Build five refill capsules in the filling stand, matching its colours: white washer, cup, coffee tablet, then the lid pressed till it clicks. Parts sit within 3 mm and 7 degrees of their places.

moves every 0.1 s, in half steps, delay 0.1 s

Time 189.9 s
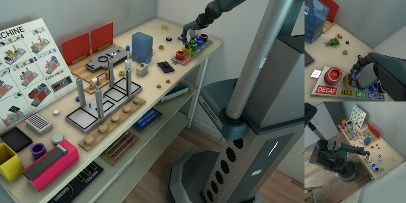C542 R564639530500600499453501588017t515531624i523562625m506563625e614533445

R568502600502526499500
R566502599502524499500
R564504596503522500500
R560510588503520500500
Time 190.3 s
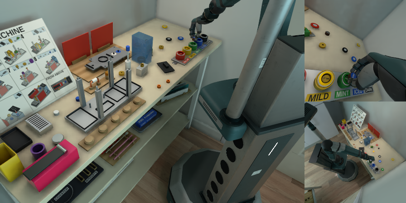C542 R575639547500600499467501594017t515531624i523562625m506563625e613534453

R547514567502514499500
R533516545502508499500
R520512523502504499500
hold
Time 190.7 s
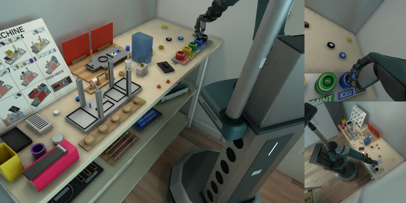C542 R583641559500600500475500597017t515531624i523562625m506563625e612536463

hold
Rt499508498m501496499
hold
R500506500
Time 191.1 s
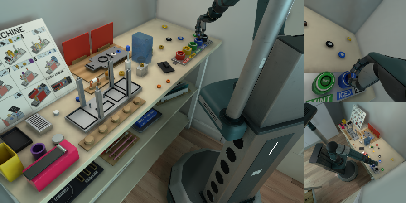C542 R584642560500600500476500597017t515531624i523562625m507563625e612536464

R499512498
R499516498
R500514500
R500510500
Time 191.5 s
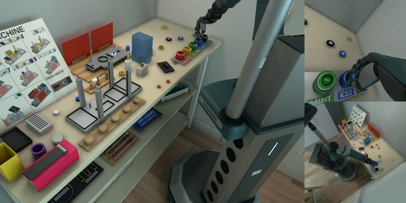C542 R584644559500600500475500597017t514531624i523562625m507563625e611537465

R500508500t501506498i500497499
Rt500502500i500499500m500499500
Rt500499500i500501500m500501500
Rt500497500i500504500m500504500
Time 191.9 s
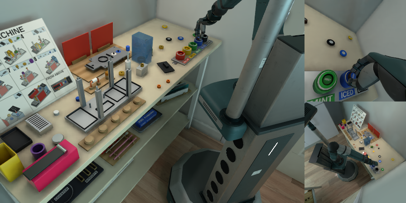C542 R584645559500600500475500597018t514529624i524562625m507563625e611537466

Rt500497500i500505500m500505500
Rt500497500
Rt500499500
hold
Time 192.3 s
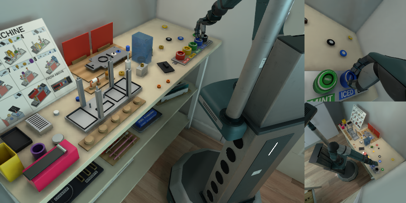C542 R584645559500600500475500597026t514526624i524567625m507567625e611537466

R500498500t500495500i500505500m500508500
R494490500500498500500i500506500m500509500
R484480500500496500500t501495500m500507500
R457474500500492500500m500501500
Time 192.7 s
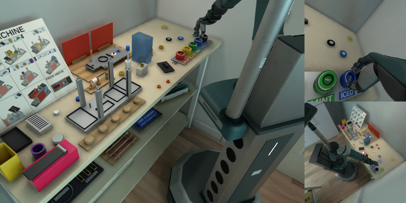C542 R582644559500600500474500597037t514522624i524572625m507575625e611537465

R432476501500486500500
R409486499500482500500
R398496498500480500500
R392500498500480500500
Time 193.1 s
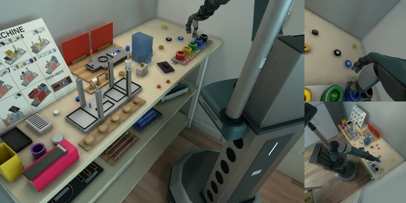C542 R569640560500600500465500594037t515521624i524573625m507574625e609537465

R390500497500480500500
R390500497500480500500
R391500496501480502500
R391500496501482502500
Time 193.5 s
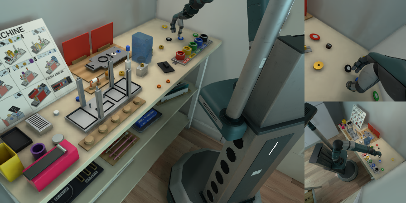C542 R547640560501600500451500587037t515521624i524573625m507574625e601540470

R391500496501484502500
R391502496500484500500
R394506496500484500500
R402520497500486500500
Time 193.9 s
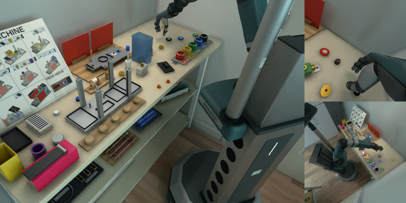C542 R525641560501600500441501581037t515521624i524573625m507574625e592545475

R414534498501488502500
R436536497501492502500
R461528497
R482514497501498502500
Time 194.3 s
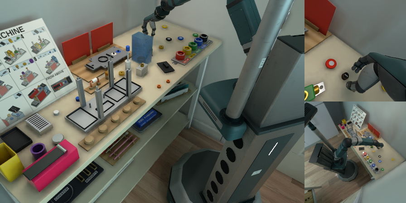C542 R510647560501600500435500576037t515521624i524573625m507574625e583552480

hold
R499500498500500500500
hold
hold
R500512500
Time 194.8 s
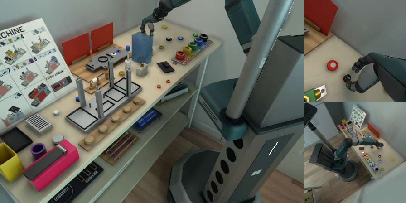C542 R508648559500600500435500576037t515521624i524573625m507574625e581554481

R498522501
R498528501
R500526500i500501500
R502520499t500504500i500499500m500498500
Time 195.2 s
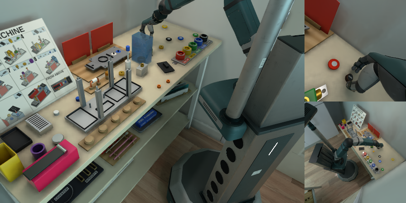C542 R508652560500600500435500576037t515521624i524573625m507574625e580556483

R500512500t500501500i500498500m500497500
Rt500503500i500499500m500499500
Rt500499500i500501500
R500500500t500503500i500499500m500499500
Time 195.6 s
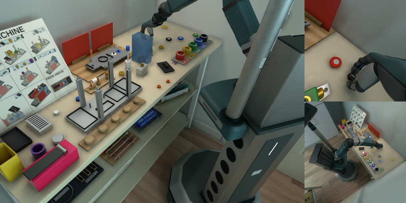C542 R508655560500600500435500576034t515523624i524572625m507572625e579556483

Ri500496500m500496500
Rt500501500i500497500m500497500
Rt500503500
Ri500496500m500496500
hold
Rt500503500i500496500m500495500
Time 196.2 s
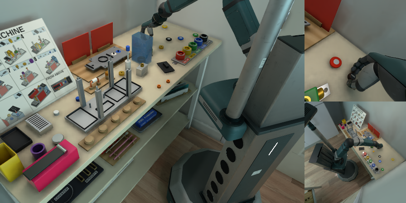C542 R508655560500600500435500576027t515527624i524569625m507569625e579556483

Ri500496500m500495500
Rt500503500i500496500
Rt500503500
Rt500502500i499500500m500499500
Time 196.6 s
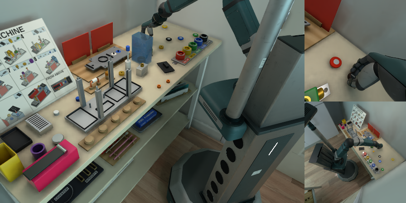C542 R508655560500600500435500576019t516529624i524563625m507563625e579556483

Rt500506498i499499499m499498498
R500498500t500509498i499497499m499496498
R506488500
R511472501500502500500t500508498i500495499m500495499
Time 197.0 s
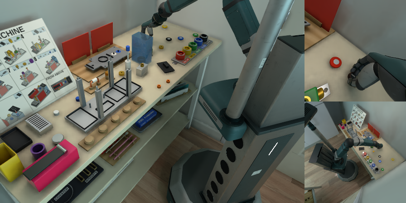C542 R508654560500600500435500576017t515531624i523563625m506563625e579556483

R528450505500504500500
R546436508500508500500t500508498m500494499
R569438512500510500500m500494498
R587452515500514500500
